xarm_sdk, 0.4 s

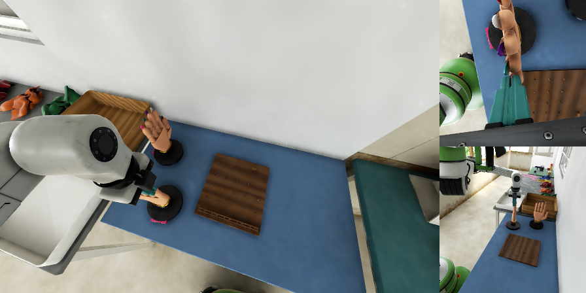R 576 404 1057, 0 0 -100, 100 1 0, 1. Base. Head 10 59. Camera 509 207 1441, 51 9 -86, 17 -99 0
arm.set_servo_cartesian([575.7, 404.3, 1056.5, 179.9, -0.2, 90.6])
arm.set_gripper_position(7)
base.move(0.0, 0.0, 0.0)
head.move(9.9, 59.0)

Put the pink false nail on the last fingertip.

arm.set_servo_cartesian([576.0, 404.5, 1057.2, 180.3, -0.1, 90.6])
arm.set_gripper_position(115)
base.move(0.2, 0.1, 0.0)
head.move(9.8, 58.9)
